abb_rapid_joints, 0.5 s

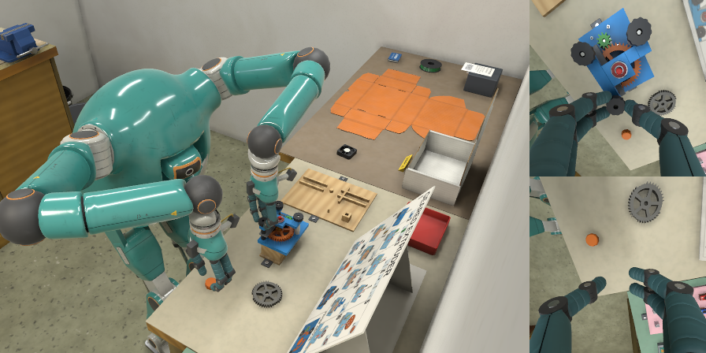R joints 123 81 -87 112 109 -87 59, 460 -242 980, -1 0 -100, 100 -6 -1, 29, tips 0 -24 145, 12 22 146, -12 23 146. L joints 133 38 -90 95 -67 81 55, 446 -33 973, 0 0 -100, 89 -45 0, 16, tips 0 16 145, 12 -16 146, -12 -17 146. Torso joints 410. Base. Camera 937 -683 1783, -46 62 -64, 80 61 1
T_ROB_R: MoveAbsJ [123.1,81.4,-87.1,111.7,108.8,-87.4,59.3], vmax, fine, tool0;
T_ROB_R: g_MoveTo 29.5;
T_ROB_R: Set_thumb [0.0,-23.9,145.0];
T_ROB_R: Set_index [11.5,22.5,146.4];
T_ROB_R: Set_middle [-11.5,22.8,146.0];
T_ROB_L: MoveAbsJ [133.3,38.2,-89.5,94.6,-67.2,80.8,54.6], vmax, fine, tool0;
T_ROB_L: g_MoveTo 15.5;
T_ROB_L: Set_thumb [0.0,16.3,145.3];
T_ROB_L: Set_index [11.5,-15.8,146.4];
T_ROB_L: Set_middle [-11.5,-16.9,146.4];
Set_torso [409.6];
Set_base [0.0,0.0,0.0];

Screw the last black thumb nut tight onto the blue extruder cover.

T_ROB_R: MoveAbsJ [123.0,81.4,-87.2,111.6,108.8,-87.3,59.2], vmax, fine, tool0;
T_ROB_R: g_MoveTo 29.6;
T_ROB_R: Set_thumb [0.0,-23.7,144.9];
T_ROB_R: Set_index [11.5,22.6,146.4];
T_ROB_R: Set_middle [-11.5,22.5,145.9];
T_ROB_L: MoveAbsJ [128.6,37.8,-83.2,94.8,-71.6,85.4,-2.3], vmax, fine, tool0;
T_ROB_L: g_MoveTo 0.7;
T_ROB_L: Set_thumb [0.0,-0.2,138.5];
T_ROB_L: Set_index [11.5,-3.6,142.2];
T_ROB_L: Set_middle [-11.5,-2.9,141.4];
Set_base [-0.1,0.1,0.0];
